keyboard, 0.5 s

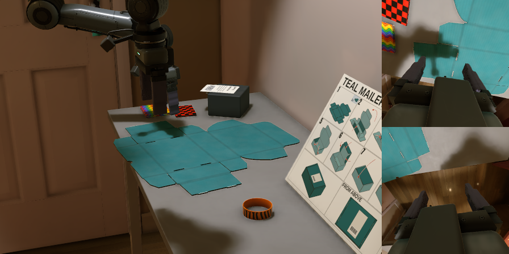R -95 430 1294, 0 100 0, 30 0 -95, 94. L -90 617 1806, 9 100 1, 37 -3 -93, 94. Base. Camera 706, -1 36 93, 100 4 0

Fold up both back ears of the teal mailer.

L> a59 f13 w63 k4 q2 j3
